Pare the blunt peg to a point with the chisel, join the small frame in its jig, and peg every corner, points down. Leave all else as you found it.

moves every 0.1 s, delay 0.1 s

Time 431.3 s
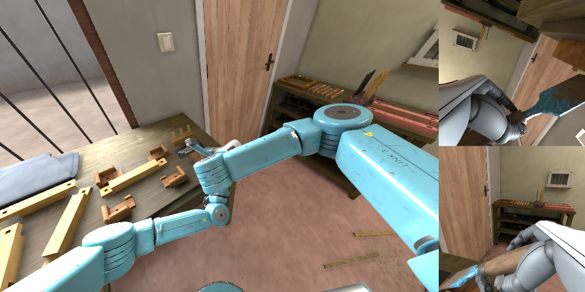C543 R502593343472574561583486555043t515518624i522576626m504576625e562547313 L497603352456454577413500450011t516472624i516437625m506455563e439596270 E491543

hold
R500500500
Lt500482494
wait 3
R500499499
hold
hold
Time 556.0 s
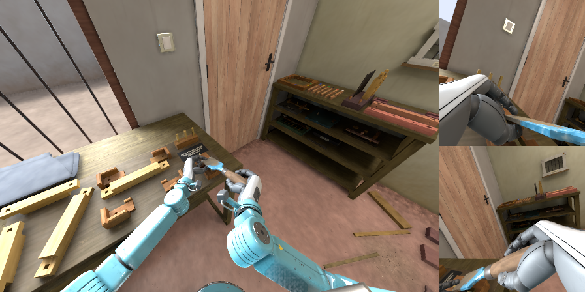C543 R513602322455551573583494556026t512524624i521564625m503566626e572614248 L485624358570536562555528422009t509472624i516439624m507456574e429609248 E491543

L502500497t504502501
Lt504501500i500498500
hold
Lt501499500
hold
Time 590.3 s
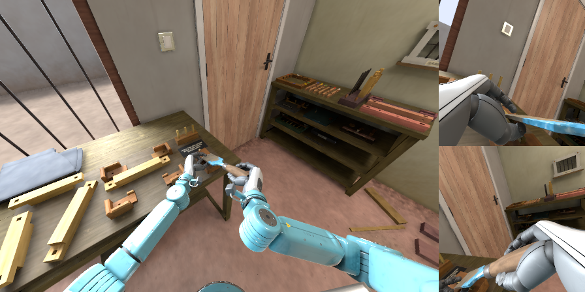C543 R514602329448550569576490564026t514522624i521564625m504563625e586605265 L485626364569535563555531422013t515473624i515433625m506456575e434608251 E491543

L499504500494500496500
R500499500 L499505500494500496500
hold
Rt502518496 Li499501500
Ri499490497
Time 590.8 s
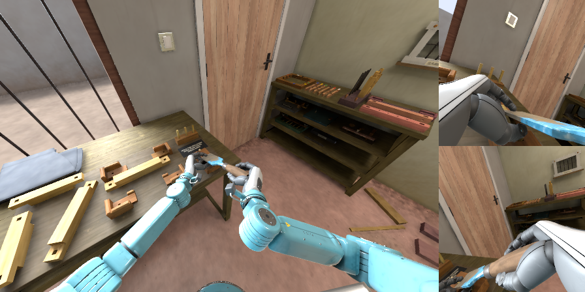C543 R514602329448550569576490564026t514522624i521564625m504563625e586605266 L486627365571536560557522420015t516474624i516432625m506457574e431607254 E491543

Rt503519495m501493497
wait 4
Li498502500
hold
hold
hold
R499500501 L499508499497500499500
L498512499496500498500
R499500502 L497515498495500498500
R498500503 L497518498495499498500
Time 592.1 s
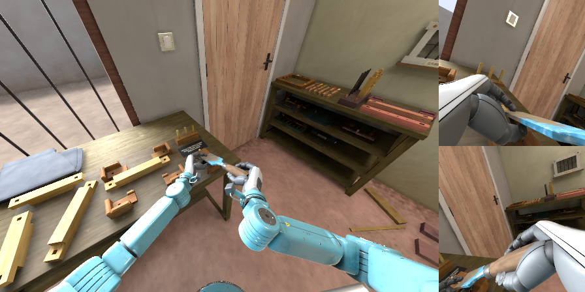C543 R514603330448550569576490564026t515522624i521564625m504563625e586605266 L485626365572536560557520420015t515474624i515432626m506457574e430607255 E491543

L497520498494499498500
R498500503t502521494i499488496m501492497 L497522498494500498500
Rt503524494i499486496m501491497e501498505 L497522498494500499500t499500500i497505499
Rt503524493 Li497505499
Lt498500500i496506499
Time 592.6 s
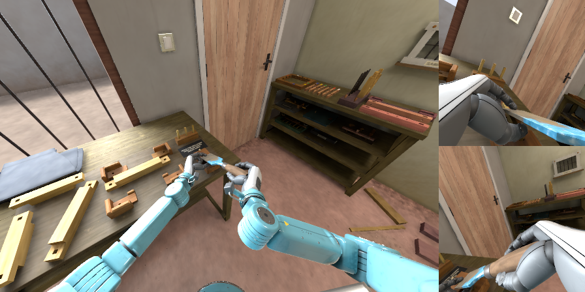C543 R513602330448550569576490564026t515523624i521564625m504564625e585605267 L485627365574534559557516419016t516474624i518430626m506457574e430607255 E491543

hold
Li496507499
R497501505 Lt497501500i495508498
R495501508 L498522499495499502500
R493501510
R492502512 L498523499t497501500i495509498
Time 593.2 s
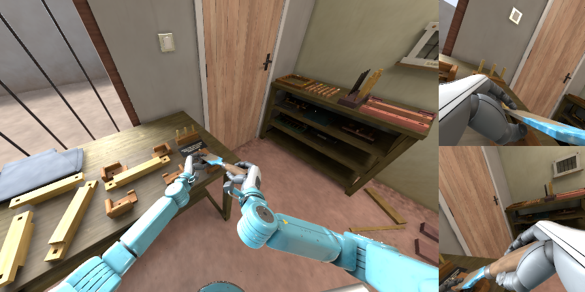C543 R513602331449550570576490564026t514523624i520564625m504563625e585605269 L485627366573534559557516420016t516474624i517429626m506457574e430607255 E491543

R491503514 L497524500495500501500i496510497
R491505514 L496524501i496511497
R491506514 L496524502i496512497
R491506515 L495524503t497501500
R490507515 L494524503i496512497
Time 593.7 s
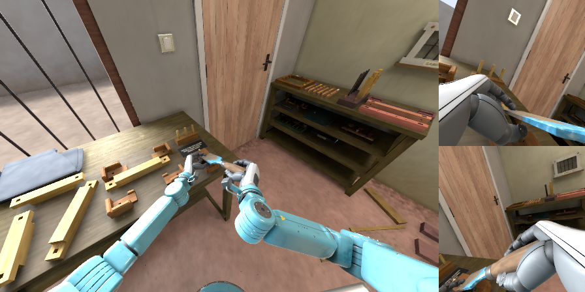C543 R512601333449550569576490564025t513523624i520563625m504563625e583605270 L484627367573534559557517420016t515475625i516431626m506457574e431607256 E491543

R490508515 L494525503
R489508516 L494525503
R489508517 L493526503t498499500
R489509516 L495524502495499501500t496498499
L495524502i497508498
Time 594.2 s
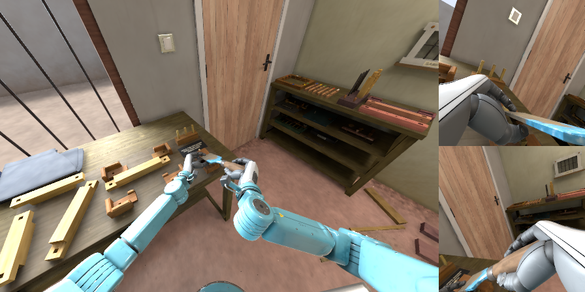C543 R511600334448550569576490564024t513523624i520562625m505563625e582605271 L483627369573534559557517420016t516476625i515434625m506457574e431606258 E491543

R490510515500499500500 Lt496497499i497507498
hold
Lt495497499i496506498
Li496505499
R489511515 L495523501t495497499
Lt495497499i497504499
R489512515 L494522502i496504499
R488512516 L494522503t494497500i496503499
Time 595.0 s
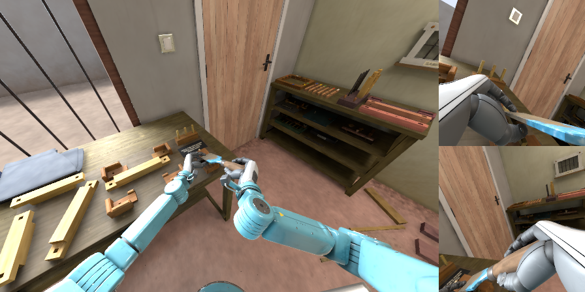C543 R511600335448550569576490564024t513523624i520562625m505563625e582605272 L483627369573534559557517420014t516475624i515435625m506457574e431606258 E491543

L494522503
R491509513501500501500 L496521501
hold
Lt494501500i498512498
Lt494502500
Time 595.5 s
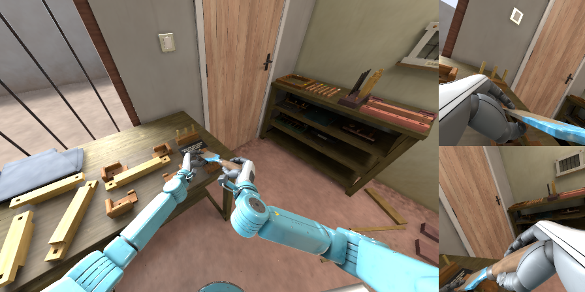C543 R509602336447549570576490564025t513523624i520562625m505563625e581605271 L482627370573534560558517420014t516471624i514427626m506457574e431606258 E491543

Lt494503499i499514497
Li499515497
R497504506 L500518498497500502500t494504500i500516497e500501499
R498504504498500499500 L501512499500500504500i500516497e502502498
L501506500503500505500t493504500i500517496
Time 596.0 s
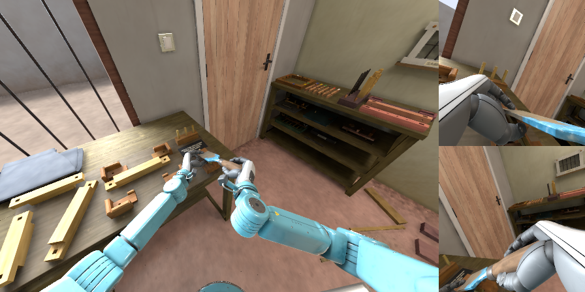C543 R509602336447549570576490564025t513523624i520562625m505563625e582605271 L481627370572535560558519420015t516473624i514428626m506457574e431605258 E491543

R499503503 L501500501504500506500
R501503500 L502496501504500505500t492503500i500515496
R503503496500500500500 L502496500
R505503492 L503498497t496501500i499506498
R506501491t502517496i500492497m499494497 L504500494t498500500i498501500
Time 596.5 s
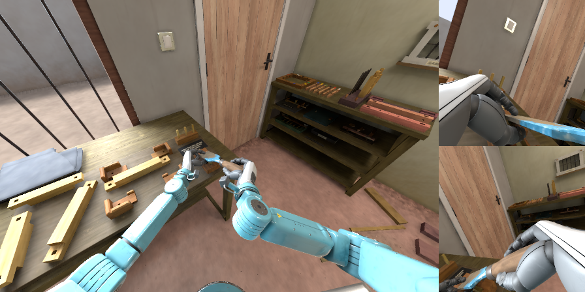C543 R510602334447549569576490565025t514523624i520562625m505563625e583605269 L482625369569536562556527422011t511476624i516443623m506457574e433606256 E491543

R506500492e507498498 L505501492501500501500i498493502
R506500493m500494498 L505501492t501500500i499490502
R506500493499500499500 L505501493t502500501i499491502
R506500492 L505501493
R504500494 L504501494t503500501i500497501
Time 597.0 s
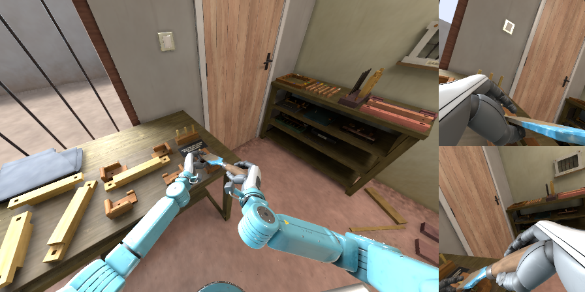C543 R513602330447549569576490565025t514523624i521562625m504564625e586604267 L485625366569536563556529422014t512475625i515434625m506457574e433608253 E491543

R502500497499500500500 Lt503500500
L501500500501500500500t502499499
L500500500
hold
hold
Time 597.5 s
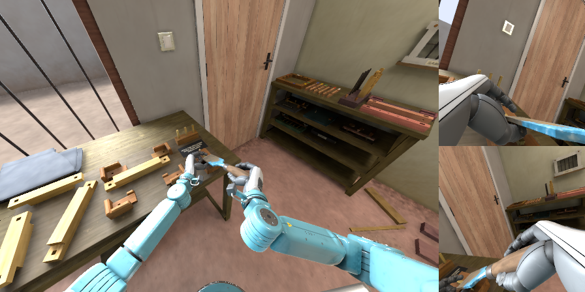C543 R514602329447550569576491565025t514523624i521562625m504564625e587604266 L485625365569536563556529422014t515474624i515433626m506457574e434608252 E491543

R498501501 L499501500499501500500
R496501502 L499502501498501499500
R495500503 L498502501498500499500
R496500503t501517497 L499503501498500498500
R496500505 L499506500497500498500
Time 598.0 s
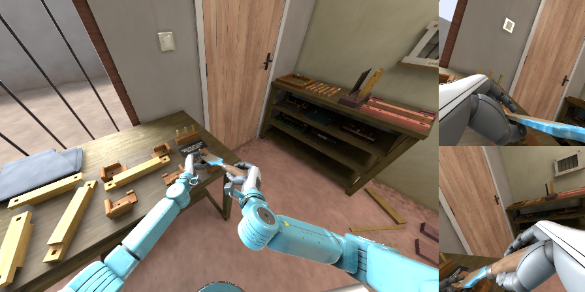C543 R512602330448550569576490565025t514523624i521562625m504564625e586605266 L485626365570536562556527422014t515474624i515433626m506457574e433608252 E491543

R496500506 L498511499496500497500
R496500507 L497515499496500498500
R495501508t502519495i499491497m500492497 L497518499496500498500
R495502508t503522495i499489497 L497518500496500499500t498502501
R495503509t503524493i500488496m500491496 L496517501t497503501i498505499
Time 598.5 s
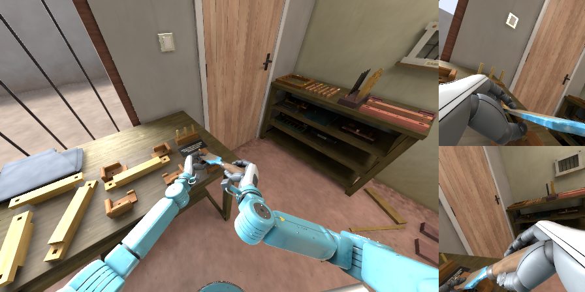C543 R511602333448550569576490565025t513523624i521562625m504564625e583605269 L484627366572535560557522420014t518472624i518428626m506457574e433608254 E491543

R494503510i500488496 L496516503t496504501
R493503510t504524493m501492497 L495516504t495504501i497507499
R493504511 L495516504t494504500i497507498
R493505512 L495517504t494503500
R492505513 L494517504t494502500i497506498
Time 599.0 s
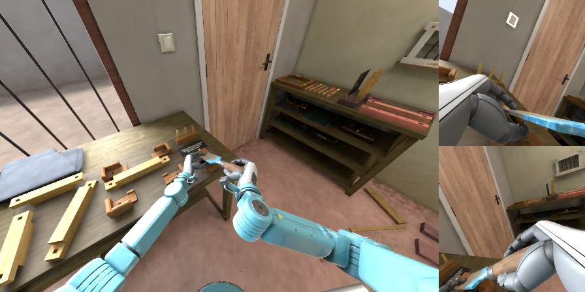C543 R510601334448550569576491565024t512523624i521561624m504564625e582605270 L483627367572534560556521420016t518475625i517431626m506457574e432607255 E491543

R492504513500501500500e494499507 L495517504t493502500
R495502508 L496517502t492501500i497512498
R496503508 L497517501t491501500i497513498
R495503509 L496517502t491500500i497514498
R494503510 L496518502t490500499
